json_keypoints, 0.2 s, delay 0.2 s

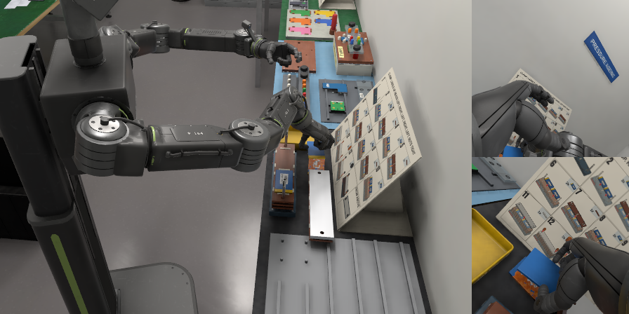R 627 71 59, 0 0 -100, 97 -22 0, 27, tips 14 13 92, 13 67 92, 5 38 54, -8 36 47, -19 35 43. L 553 205 297, -10 -99 0, -99 10 -10, 61, tips 13 -3 105, 20 -74 106, 5 -78 105, -8 -33 55, -18 -33 50. Base. Camera 205 -932 899, 14 76 -63, 98 -18 -1
{"right": {"points": [626.8, 71.5, 179.3, 604.0, 76.5, 59.3, 649.5, 66.1, 59.3], "thumb": [14.2, 12.9, 91.6], "index": [13.0, 66.8, 91.8], "middle": [5.3, 37.5, 53.7], "ring": [-8.4, 36.2, 47.2], "little": [-18.6, 35.1, 43.2]}, "left": {"points": [564.8, 324.7, 296.6, 512.5, 209.4, 292.6, 592.6, 201.2, 300.5], "thumb": [12.7, -2.7, 104.7], "index": [19.6, -74.4, 105.6], "middle": [5.4, -78.0, 105.4], "ring": [-8.0, -33.3, 55.4], "little": [-18.0, -32.6, 49.7]}, "base": [0.0, 0.0, 0.000]}

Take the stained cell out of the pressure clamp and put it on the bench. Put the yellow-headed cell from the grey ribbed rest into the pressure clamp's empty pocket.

{"right": {"points": [610.2, 53.0, 258.5, 594.6, 56.2, 138.5, 625.9, 49.5, 138.5], "thumb": [12.2, 24.9, 87.6], "index": [15.2, 53.5, 87.3], "middle": [5.3, 37.5, 52.7], "ring": [-8.4, 36.4, 47.0], "little": [-18.3, 35.1, 43.2]}, "left": {"points": [557.7, 313.8, 295.7, 520.8, 197.0, 284.4, 570.0, 192.0, 307.8], "thumb": [12.6, -14.2, 104.6], "index": [19.6, -62.7, 105.6], "middle": [5.4, -65.4, 105.4], "ring": [-8.0, -33.3, 55.5], "little": [-17.9, -32.6, 49.8]}}
